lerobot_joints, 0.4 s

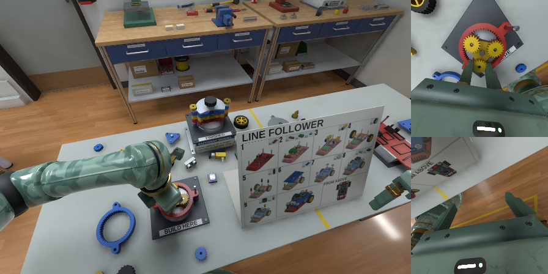R joints -6 52 26 115 164 164 111, 298 -496 115, -11 0 -99, 1 -100 0, 110. L joints 55 34 -74 130 104 -131 -89, 315 109 82, 1 0 -100, -69 -73 0, 27. Torso joints 336. Base. Head 0 50. Camera 144 0 568, 64 0 -77, 0 -100 0
{"right_j1.pos": -6.4, "right_j2.pos": 51.6, "right_j3.pos": 26.1, "right_j4.pos": 114.8, "right_j5.pos": 164.1, "right_j6.pos": 163.8, "right_j7.pos": 110.6, "right_grip.pos": 100, "left_j1.pos": 54.9, "left_j2.pos": 33.6, "left_j3.pos": -73.9, "left_j4.pos": 129.6, "left_j5.pos": 104.2, "left_j6.pos": -130.7, "left_j7.pos": -89.2, "left_grip.pos": 25, "t1.pos": 335.8, "forward.pos": 0.0, "left.pos": 0.0, "turn_left.pos": 0.0, "pan.pos": 0.1, "tilt.pos": 50.0}

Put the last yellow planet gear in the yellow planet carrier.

{"right_j1.pos": -6.3, "right_j2.pos": 51.6, "right_j3.pos": 26.0, "right_j4.pos": 114.7, "right_j5.pos": 164.1, "right_j6.pos": 163.8, "right_j7.pos": 110.6, "right_grip.pos": 100, "left_j1.pos": 53.1, "left_j2.pos": 33.6, "left_j3.pos": -73.6, "left_j4.pos": 128.7, "left_j5.pos": 101.9, "left_j6.pos": -130.0, "left_j7.pos": -91.0, "left_grip.pos": 0, "t1.pos": 335.8, "forward.pos": 0.1, "left.pos": 0.1, "turn_left.pos": 0.0, "pan.pos": -0.1, "tilt.pos": 50.1}
